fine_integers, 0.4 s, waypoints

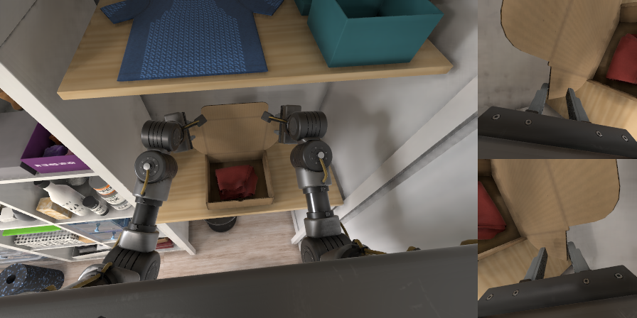R 629 -191 237, 67 11 -73, 74 -11 66, 41. L 633 106 235, 66 -18 -73, -75 -13 -65, 36. Base. Head -6 57. Camera 142 -8 824, 53 -5 -85, -10 -99 0
62922,-19098,23749,19031,17711,8471,4084,63322,10555,23496,-19211,18128,-9189,3555,0,0,0,-1003,10004

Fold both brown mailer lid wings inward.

60575,-19140,23736,18775,17866,8427,3484,60935,10607,23408,-18773,18401,-9052,2377,-9,0,-2,-1026,10013
